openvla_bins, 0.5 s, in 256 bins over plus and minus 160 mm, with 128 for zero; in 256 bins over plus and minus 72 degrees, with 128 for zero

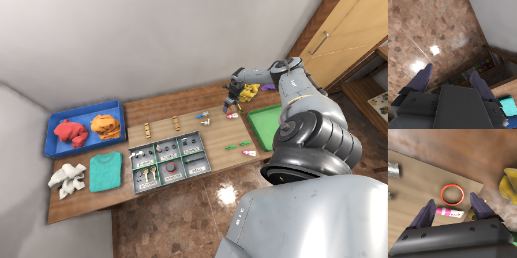R 247 -155 1040, 0 43 90, 69 -65 31, 82. L -316 633 532, 0 43 90, -87 -44 21, 94. Base. Camera 931, 0 -43 -90

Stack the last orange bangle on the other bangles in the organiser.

127 135 141 128 128 128 224 128 128 128 128 128 128 255 128 128 128
